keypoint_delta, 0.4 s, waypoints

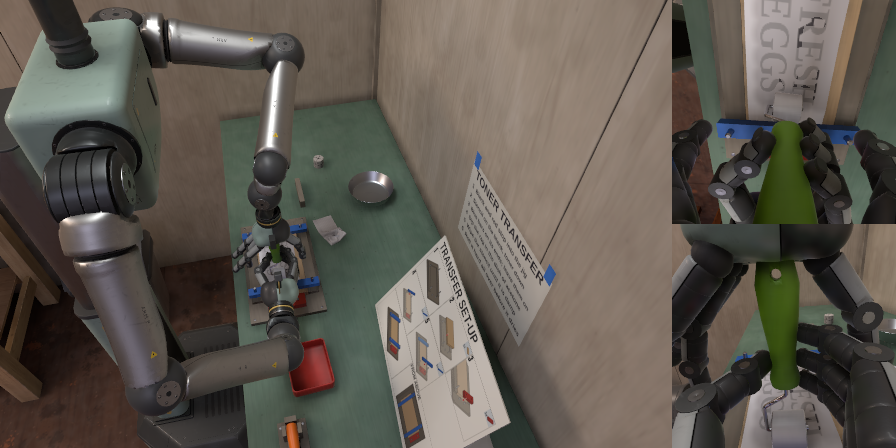R -175 985 773, -15 -5 99, 99 -2 15, 15, tips 0 -17 144, 23 16 146, 0 16 146, -23 17 146. L -178 996 776, -1 100 -1, 98 1 19, 120, tips 0 69 145, 23 -102 129, 0 -68 146, -23 -103 129. Base. Camera 1108, -2 74 67, 100 2 0

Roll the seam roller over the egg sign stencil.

R504502494508501500479501497t500526487i500482493m500487496r500483493 L500507495503499505495499497t500500501i500501500m500500500r500500500 B500500500
